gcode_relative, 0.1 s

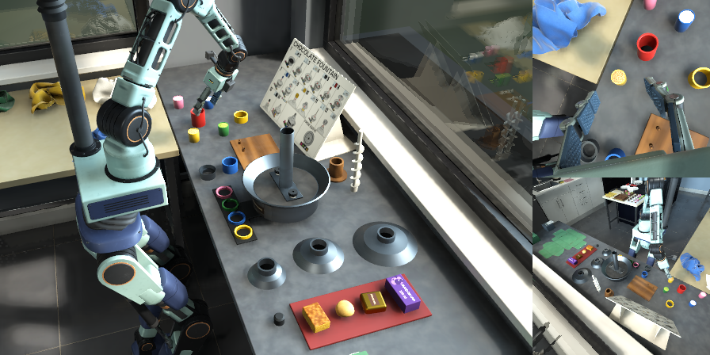R 343 369 925, -28 39 -88, 83 55 -2, 80. Base. Camera -76 -1336 1971, 28 74 -62, 94 -35 0

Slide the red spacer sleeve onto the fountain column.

G91 G1 X3.8 Y26.3 Z-7.4 A0.2 B0.2 C1.6 S80.1
